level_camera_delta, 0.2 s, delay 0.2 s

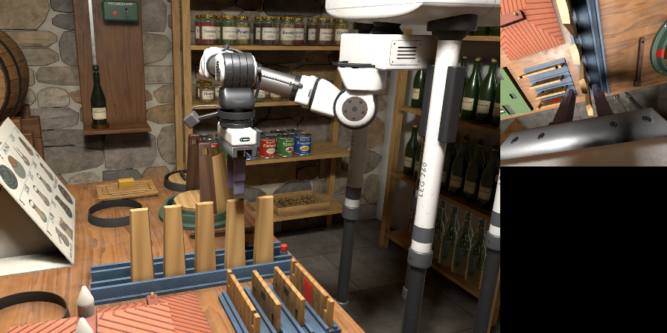R -24 293 850, 0 100 0, -31 0 95, 32. Base. Camera 502, 0 29 96, 100 -2 0

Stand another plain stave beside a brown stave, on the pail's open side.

R500544500500501500500 B500500500
